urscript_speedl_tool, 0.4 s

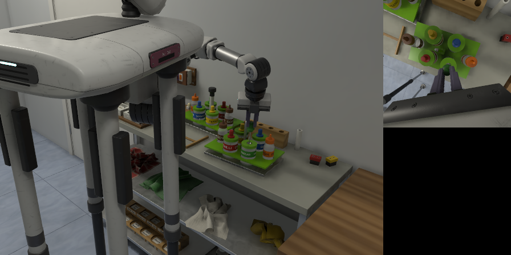R 226 533 1206, 3 97 25, 99 0 -11, 14. Base. Camera 709, 1 42 91, 100 -2 0

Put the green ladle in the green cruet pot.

speedl(in_tool([-0.031, 0.000, 0.110, 0.00, 0.00, 0.00]), a=5)
rq_move(255)
set_base([0.000, 0.000, 0.000])
